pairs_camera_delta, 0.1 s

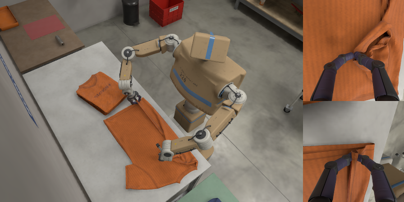R -108 8 1863, 26 38 89, 76 -65 6, 0, tips 0 -5 148, 0 7 144. L 83 365 1603, -1 25 97, 78 -60 16, 0, tips 0 8 147, 0 -6 145. Base. Camera 1558, 3 -58 -82

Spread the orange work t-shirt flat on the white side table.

R: position x=+0 y=+1 z=+1 rotation rx=+0.1 ry=+0.0 rz=+0.0 grip=+1 thumb thumb_x=+0 thumb_y=+36 thumb_z=-26 index index_x=+0 index_y=-41 index_z=-31 | L: position x=-1 y=+3 z=+4 thumb thumb_x=+0 thumb_y=-34 thumb_z=-24 index index_x=+0 index_y=+43 index_z=-33
